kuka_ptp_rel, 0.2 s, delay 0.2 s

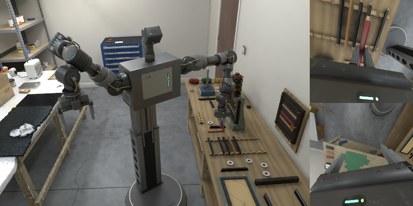R joints -5 140 7 97 -80 49 107, 378 -537 1450, 0 0 -100, 0 100 0, 110. L joints 35 90 -95 122 -21 -24 -108, 240 483 942, 19 -10 -98, -50 -87 -1, 13. Torso joints 938. Base. Camera 1284 -655 2001, -76 42 -49, 50 86 -5

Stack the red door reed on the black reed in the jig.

R: PTP_REL {A1 -0.04, A2 -0.06, A3 -0.01, A4 0.00, A5 0.04, A6 -0.06, A7 0.01}
L: PTP_REL {A1 2.81, A2 7.09, A3 -1.69, A4 0.67, A5 -0.88, A6 5.75, A7 -2.76}
L: GRIP(0.3)
